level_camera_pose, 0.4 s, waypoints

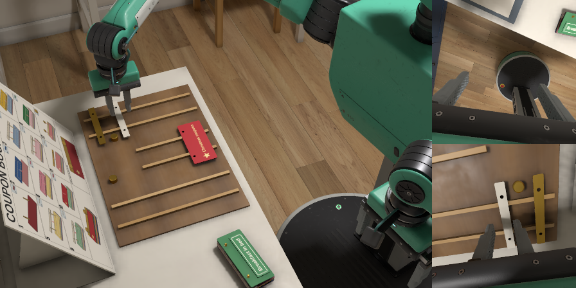R -238 1008 1010, 0 100 0, -93 1 -36, 30. L 281 826 494, 0 100 0, -55 0 84, 110. Base. Camera 1059, 0 75 66, 100 0 0
R441752503500600500407501464030 L570706373500600500445500584110 B500500500

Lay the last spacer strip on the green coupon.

R440758502500600500407500464030
